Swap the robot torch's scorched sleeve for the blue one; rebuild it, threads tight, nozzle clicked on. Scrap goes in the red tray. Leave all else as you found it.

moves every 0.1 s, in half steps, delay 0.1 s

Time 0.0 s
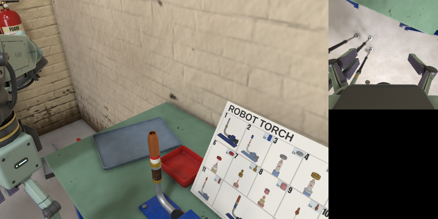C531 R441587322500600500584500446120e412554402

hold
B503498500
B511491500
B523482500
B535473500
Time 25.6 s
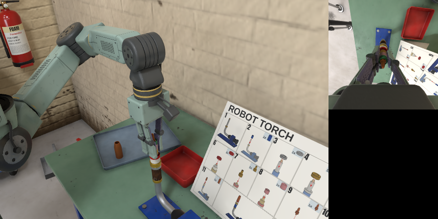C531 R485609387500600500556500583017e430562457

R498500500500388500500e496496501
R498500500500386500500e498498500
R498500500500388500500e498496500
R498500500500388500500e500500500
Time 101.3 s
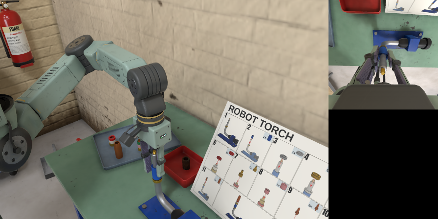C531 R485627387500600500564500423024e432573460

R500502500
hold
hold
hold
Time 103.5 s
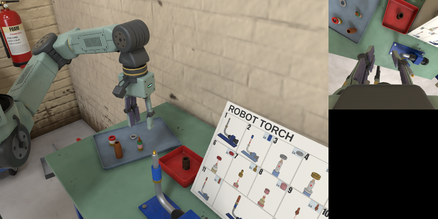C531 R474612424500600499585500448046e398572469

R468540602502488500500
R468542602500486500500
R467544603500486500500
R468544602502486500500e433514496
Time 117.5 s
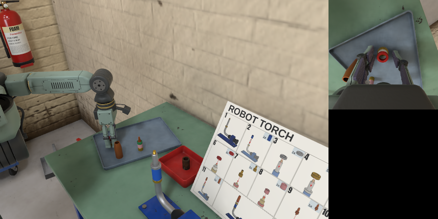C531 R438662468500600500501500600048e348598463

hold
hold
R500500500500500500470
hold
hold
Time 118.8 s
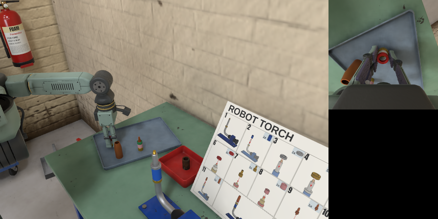C531 R438662468500600500501500600028e348599463

R500460500500492500500e498488500
R500434500500488500500
R500416498500486500500
R503406495500486500500
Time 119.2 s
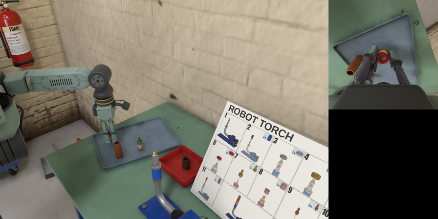C531 R438653468500600500495500600028e348593462

R509408486500484500500
R520420465500484502500
R532434446500486502500
R541448431500486500500
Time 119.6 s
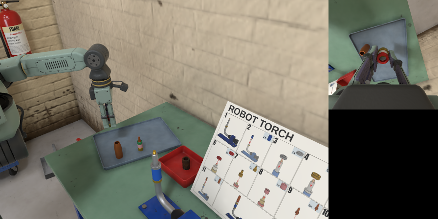C531 R441635463500600500484500599028e353583463

R548452418498484500500
R549456414498484500500
R550456412498486500500
R552456411498486500500
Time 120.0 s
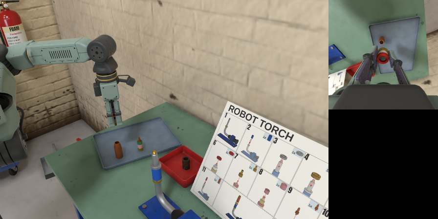C531 R451625447500600500473499596028e365573466

R552456411498484500500
R552456411500484500500e580452497
R552456413500486500500e592474501
R552456413498486500500e596482500
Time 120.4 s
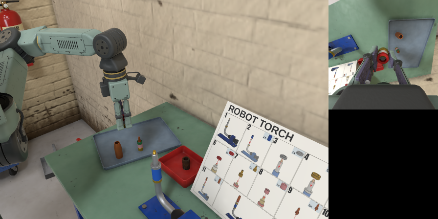C531 R461616428500600501463499593028e383563466

R552454413498484500500e604490500
R552456411498484500500e604484490
R552460409500486500500e612490485
R554468409500486498500e617498478
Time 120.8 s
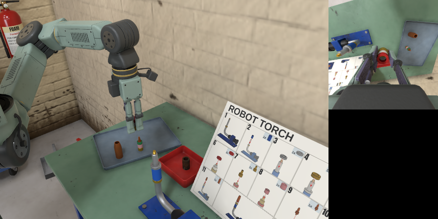C531 R472606410499600500453500588028e405560464

R552478409500484498500e614502473
R545490422498484500500e587490468
R536498436498486500500e570496470
R526514456498486498500e552516485
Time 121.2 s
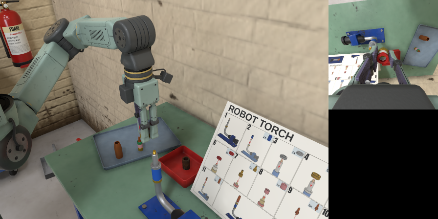C531 R482602392499600500444499583028e425559457

R516528473500486498500e536522495
R507530487500490500500
R501524494500494500500
R500514500
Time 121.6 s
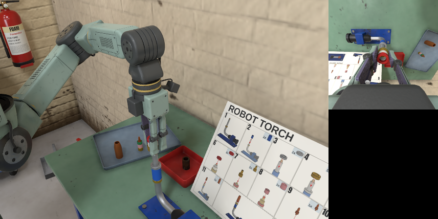C531 R485607387500600500437500578028e430562457

R502506502
hold
R500500500
hold
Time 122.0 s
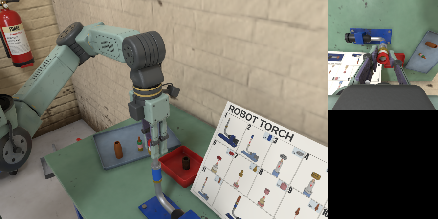C531 R485609387500600500437500577028e429562457

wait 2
R500502500
R500508500
R500512500
R500512500
R500510500
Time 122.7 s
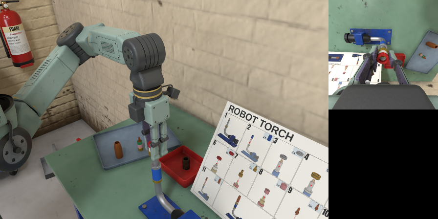C531 R485610387500600500437500577028e430563457

R500512500
R500512500
R500512500
R500510500
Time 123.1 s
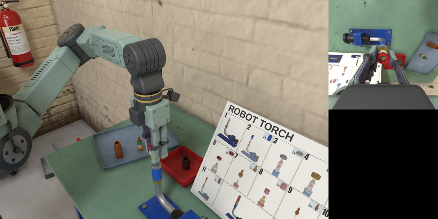C531 R485613387500600500437500577028e430564458

R500510500
R500512500
R500512500
R500512500
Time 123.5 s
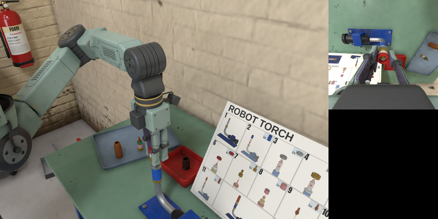C531 R485615387500600500437500577028e430565458

R500510500
R500510500
R500510500
R500510500
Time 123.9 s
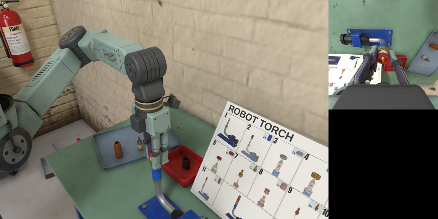C531 R485618387500600500437500577028e430565458

hold
hold
R500504500500546500500
R500506500500590500500
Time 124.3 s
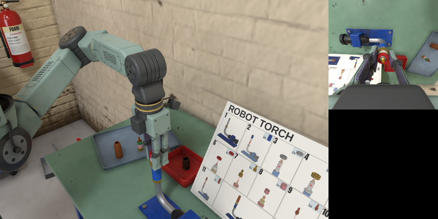C531 R485618387500600500438500579028e430567459

R500506500500614502500e527560510
R498506500500616502500e521552509
R498506500500618502500e509524504
R498506502500616500500e498502502
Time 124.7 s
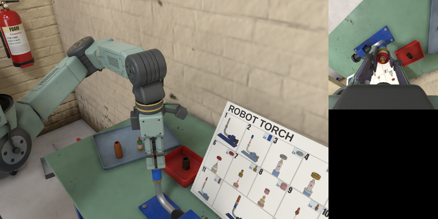C531 R485618387500600500512500599028e434575460

R498506502500616500500e498502502
R498506502500618502500e498500502
R498506502502616502500e502504500
R500506502502616500500e500500500
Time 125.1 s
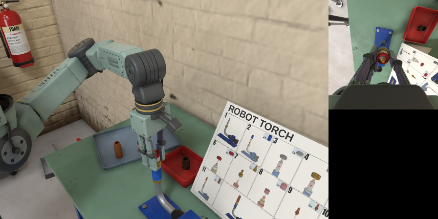C531 R485618387500600500581500559028e434575460

R499506504500618500500e502508500
R499506504500616500500e498500502
R499506504502616500500e500504502
R499506504502616500500e500500500
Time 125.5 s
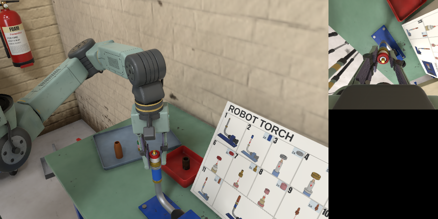C531 R485618387500600499598500481028e434575460

R501506504502616500500e500504502
R501506504500616500500e494492501
R501506504500618500500e500504500
R501506504502618500500e498496500
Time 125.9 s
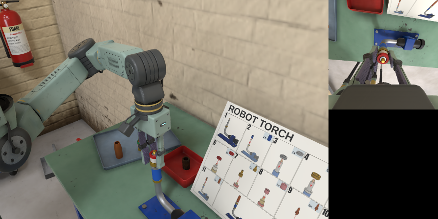C531 R485618387500600499553499415028e434575460

R501506504502618498500e504510501
R502506502500618498500e498498502
R503506503500616500500e504508501
R503506503500606500500
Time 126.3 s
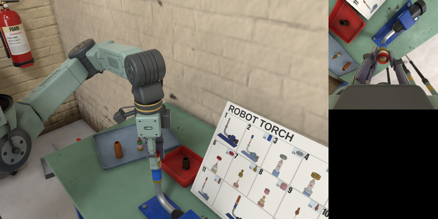C531 R485618387500600499474499403028e434575460

R503506503500572500500
hold
R502506500500506498500
hold
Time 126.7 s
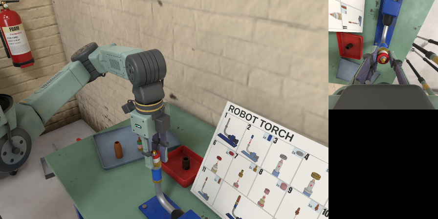C531 R485618387499600500437499422028e436579460

hold
R500500500500500500500
hold
hold
hold
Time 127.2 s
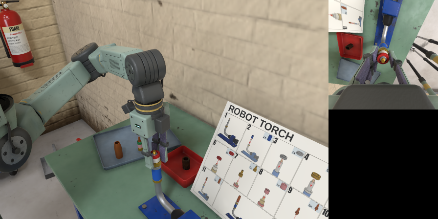C531 R485618387500600500437500422028e435579460

R502500500500500500515
R500500500500500500509
hold
R500500500
R500500500500498500500
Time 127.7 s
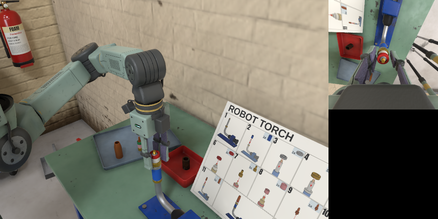C531 R485618387500600500437500422037e435579460

R500502500500464500500
R500504500502422500500
R502502500502394500500
R500500500500388500500
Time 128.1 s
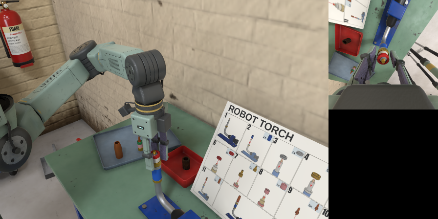C531 R485619387500600500468500405037e434573459

R500500500498388500500
R500500500500386500500e487470495
R500500500500386500500e491480496
R500500500500390500500e498496500
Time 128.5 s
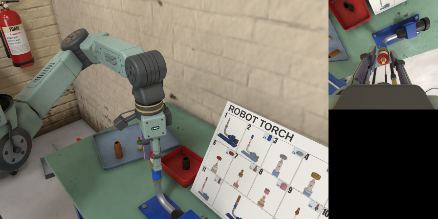C531 R485619387500600500547500412037e430566458

R500500500500388500500e496496501
R500500500500386500500e502506502
R500500500500388500500e502506502
R500500500500388500500e502506502
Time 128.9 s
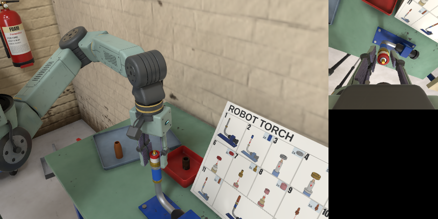C531 R485619387500600500596500472037e430567459

R500500500500390500500e498496500
R500500500500386500500e498496500
R500500500500386500500e502504500
R500502500500386500500e498498500
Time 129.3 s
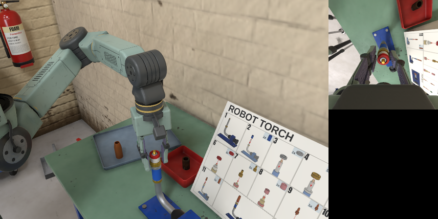C531 R485619387500600500587500550037e430566459

R500500500500388500500e500500500
R500500500500386500500e496494499
R500500500500390500500e502506500
R500500500500390500500e498494498
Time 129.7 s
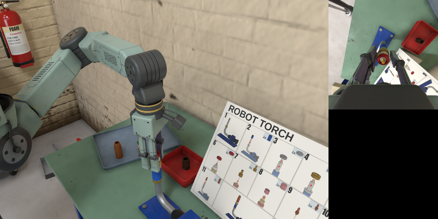C531 R485619387500600500525500597037e430566458

R500500500500386500500e502500498
R500500500500388500500e500500500
R500500500500388500500e502504500
R500500500500386500500e504506501
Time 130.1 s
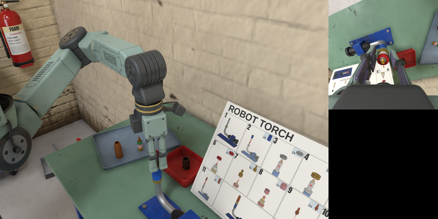C531 R485619387500600500448500586037e430566459

R500500500500386500500e500498498
R500500500500388500500e500500500
R500500500500388500500e497492497
R500500498500390500481
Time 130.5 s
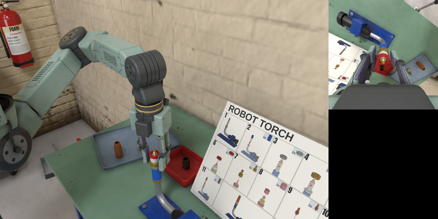C531 R485619387500600500402500522037e430566458

R500500500500420500500
R500498500500460500500
hold
R500500502500504500500
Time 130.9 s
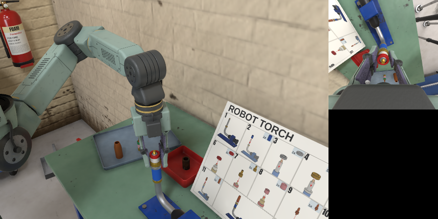C531 R485619387500600500403500474029e428561457

R500500502500540500500e510526508
R500502500500580500500
R500502500500606500500
R500502500500612500500e525556509
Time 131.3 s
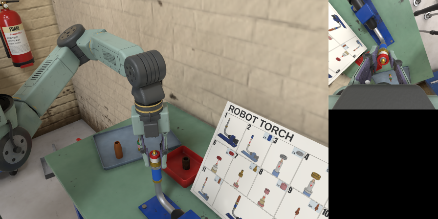C531 R485619387500600500401500511028e431567459

R500502500500614500500
R500502500500612500500e518538504
R500502500500614500500e508516502
R500502500500614500500e504506499
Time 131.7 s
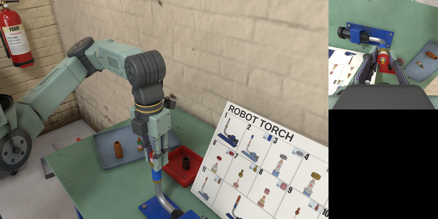C531 R485619387500600500440500580028e434575460

R500502500500612500500e500502500
R500502500500612500500e503500497
R500502500500614500500e500498498
R500502500500614500500e502502498
